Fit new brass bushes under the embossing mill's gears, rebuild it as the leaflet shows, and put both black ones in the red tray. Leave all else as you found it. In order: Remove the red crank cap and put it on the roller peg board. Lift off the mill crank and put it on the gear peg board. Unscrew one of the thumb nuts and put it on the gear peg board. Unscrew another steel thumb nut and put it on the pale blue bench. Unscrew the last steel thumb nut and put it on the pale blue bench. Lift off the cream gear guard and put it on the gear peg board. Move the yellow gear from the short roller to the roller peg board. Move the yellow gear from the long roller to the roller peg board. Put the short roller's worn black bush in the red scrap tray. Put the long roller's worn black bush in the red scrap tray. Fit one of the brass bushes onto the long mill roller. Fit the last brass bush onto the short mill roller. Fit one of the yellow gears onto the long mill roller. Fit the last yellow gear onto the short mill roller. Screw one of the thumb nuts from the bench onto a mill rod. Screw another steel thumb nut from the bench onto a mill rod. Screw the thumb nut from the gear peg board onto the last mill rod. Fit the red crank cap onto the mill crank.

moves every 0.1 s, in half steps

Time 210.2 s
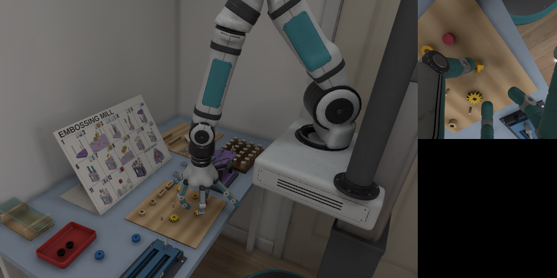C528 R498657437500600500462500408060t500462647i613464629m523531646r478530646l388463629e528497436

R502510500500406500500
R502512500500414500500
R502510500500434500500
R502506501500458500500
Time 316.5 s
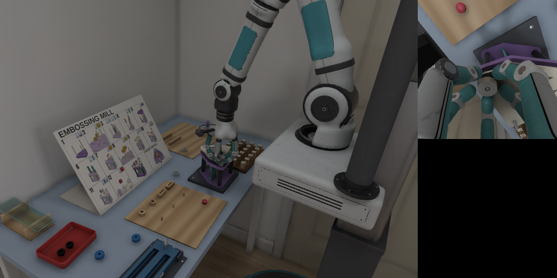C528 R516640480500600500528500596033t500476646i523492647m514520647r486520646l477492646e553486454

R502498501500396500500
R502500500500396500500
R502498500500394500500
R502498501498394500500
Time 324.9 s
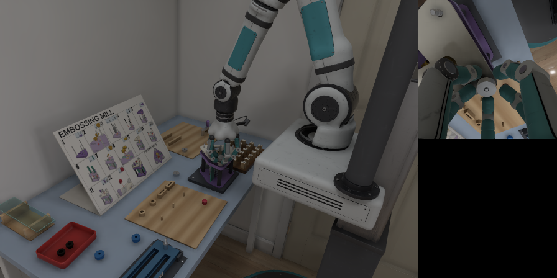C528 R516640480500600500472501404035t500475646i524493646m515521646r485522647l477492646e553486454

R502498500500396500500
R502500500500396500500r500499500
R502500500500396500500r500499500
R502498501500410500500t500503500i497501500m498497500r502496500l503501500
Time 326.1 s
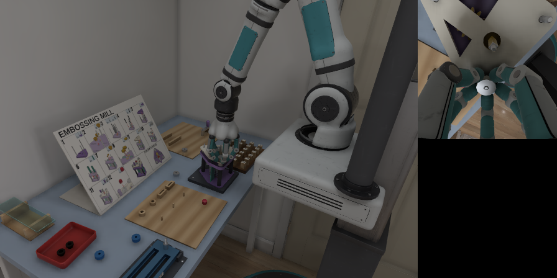C528 R516640480500600501569500428021t500480647i518494647m511514647r489515647l481494647e553486454

Rt500513494i486505491m493490492r509487492l515505492
R502500500500516500500t500516491i480507487m489485488r512483487l520506488
R502500500500540500500t500518490i477507485m487482486r514480485l523507486
R502500500500566500500t500519489i476508484m486481485r515478483l525506484
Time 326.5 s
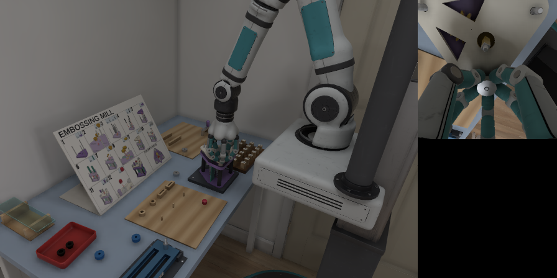C528 R516640480500600501553501415019t500482646i517494646m511513646r491515646l482495646e553486454

R502500501500586500500i475508483m485481484
R502498501500598500500t500519489
R502498501500602500500r514477483l525505484
R502498500500586500500
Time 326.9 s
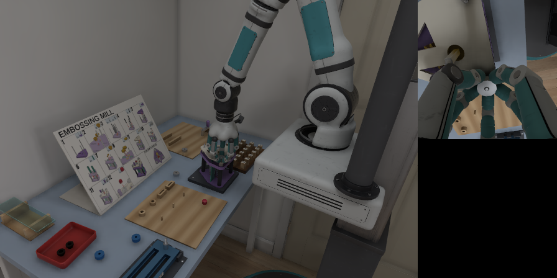C528 R516640480501600501483501401019t500482646i517495646m510514646r490514646l482495646e553486454

R502498500500560500500
R502498501498542500500
R502498501498534500500
R502500501500534500500
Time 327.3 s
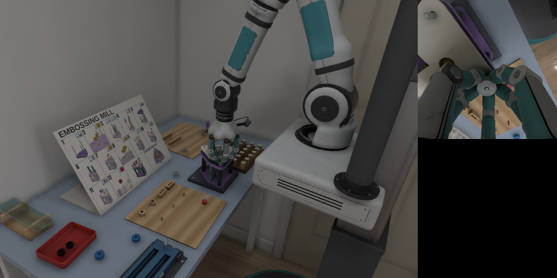C528 R516640480500600500456500410019t500482646i517494646m511513646r491515646l482495646e553486454

R502500501500534500500
R502498501500494500500i476510483r511475483l526504484
hold
hold
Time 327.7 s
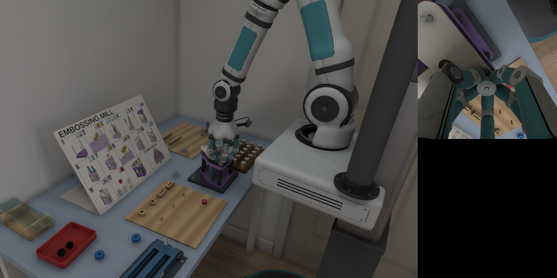C528 R516640480501600500452500412019t500482646i517496646m509514645r490514646l482494646e553486454

Ri476507484r514477483
hold
R502498501500502500500
R502498501500522500500
R502498501500544500500
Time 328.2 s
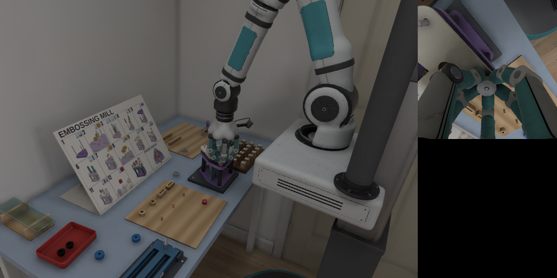C528 R516640480501600500443501418019t500482646i517495646m510514645r491515646l482494646e553486454

R502498501500572500500
R502500501500592500500
R502500501498602500500
R502500501498604500500
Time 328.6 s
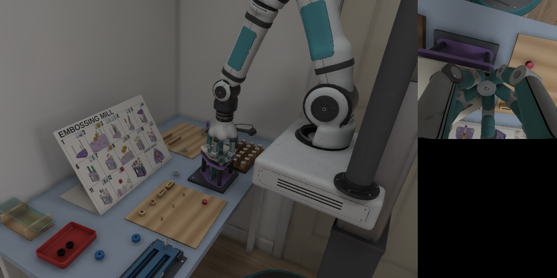C528 R516640480500600500407500464019t500482646i517495646m510514645r491515646l482494646e553486455

R502500500500604500500m486480484r512476483l526506483
R504500499500600500500
R504500499500582500500
R504500499500562500500
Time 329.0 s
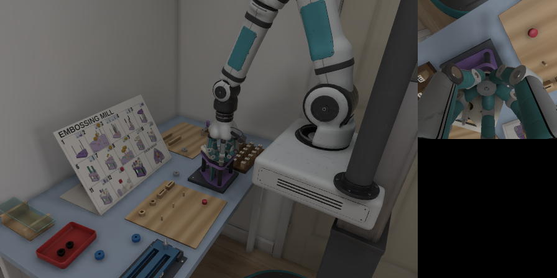C528 R515640480500600500406500534019t500482646i517495646m510513645r491515646l482495646e553486454

R504498499498552500500
R504498499498548500500
R504500499500546500500
R504500499500546500500r511475483l526504483
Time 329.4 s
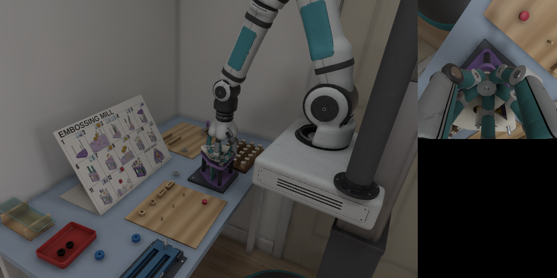C528 R516640480500600500428500569019t500482646i517495646m510513645r491515646l482495646e553486455

R504498499500546500500
R504498499500546500500
R504498499498546500500
R504498499499546502500
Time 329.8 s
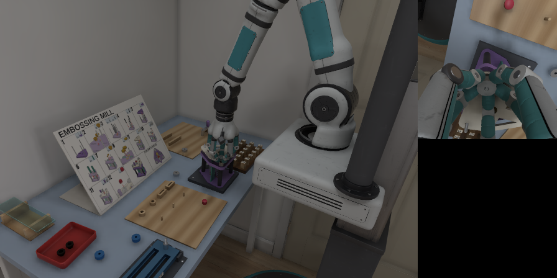C528 R516640480500600500456500590019t500482646i516494646m510513645r491515646l482494646e553486455

R504498499500546502500
R504498499500544500500
R501498498500532500500r509475483
R502498500500522500500
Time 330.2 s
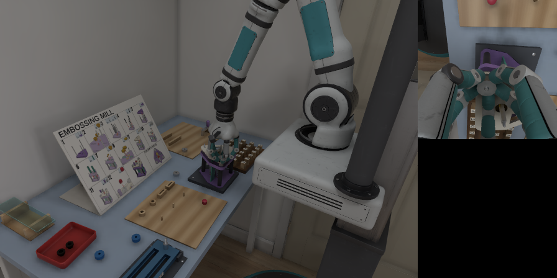C528 R516640480500600500481500598019t500482646i516494646m511513645r491515646l482494646e553486454

R504498499500516500500
R504498499498516500500
R502498500498516500500
R502498500500518500500
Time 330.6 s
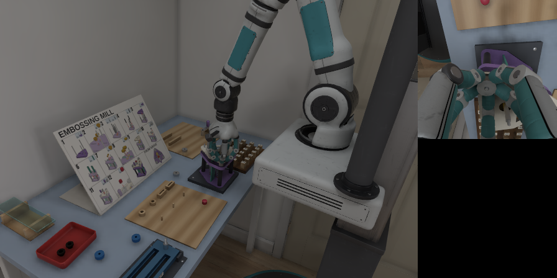C528 R516640480500600499493501600019t500482646i516494646m511513645r491515646l482494646e553486455

R503498497500528502500
R503498497500538502500
R502498500500534500500i476510484m485482485r508474484
R502498500500522500500
